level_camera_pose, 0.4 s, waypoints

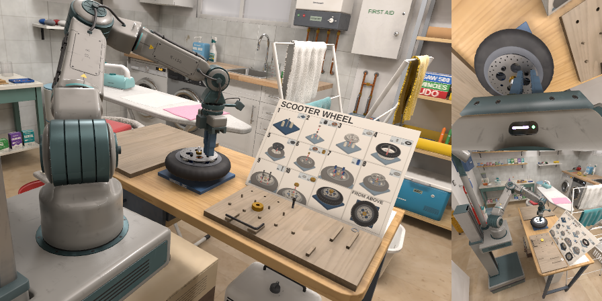R -15 378 988, 0 100 -1, 47 0 -89, 15. Base. Camera 482, 4 35 94, 99 -10 0
R496594497500600499547500411015 B500500500

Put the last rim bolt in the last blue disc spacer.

R510593489500600500583500444018
